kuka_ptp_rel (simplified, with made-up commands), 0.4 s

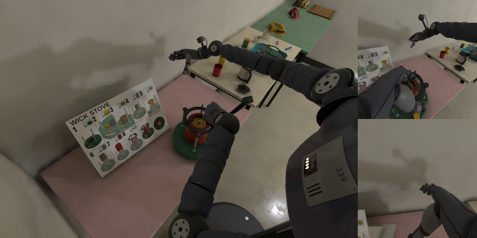R joints 20 62 -14 66 87 -34 29, 613 -572 1022, 47 52 -71, 74 -67 0, 96, tips 15 -26 116, 21 119 116, 4 119 117, -13 120 113, -28 116 93. L joints 57 -5 -87 97 35 -52 82, 329 -297 1039, -35 -50 -79, -81 58 0, 38, tips 15 -10 124, 15 -83 125, 6 -44 69, -10 -40 62, -22 -39 55. Torso joints 823. Camera 393 261 1621, 12 -63 -77, -95 -30 10

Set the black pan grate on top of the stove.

R: PTP_REL {A1 0.08, A2 -0.04, A3 -0.04, A4 -0.06, A5 -0.04, A6 -0.03, A7 -0.01}
L: PTP_REL {A1 7.24, A2 -0.94, A3 0.04, A4 -2.13, A5 24.72, A6 3.87, A7 -19.89}
L: GRIP(38.6)
L: SET_middle({middle_x 0.0, middle_y 0.6, middle_z 2.9})
L: SET_ring({ring_x 0.1, ring_y 0.0, ring_z 1.2})
L: SET_little({little_x 0.8, little_y 0.3, little_z 1.7})
